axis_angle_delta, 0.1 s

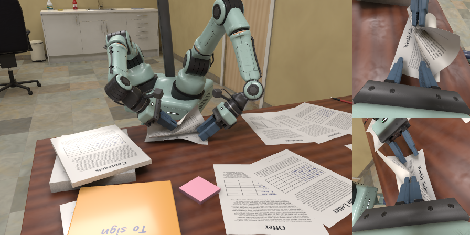R 324 246 54, -51 56 -65, 86 34 -38, 5. L 274 339 19, 36 -65 -67, -87 -49 0, 40. Camera 1157 664 472, -83 -40 -39, -43 90 0

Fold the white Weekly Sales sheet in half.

right position: -3.1 -1.2 4.0; rotation: 0.37 -0.93 0.00 8.8; gripper: 0.0
left position: 0.0 0.0 -0.2; rotation: 0.83 0.49 -0.26 0.3; gripper: 4.0
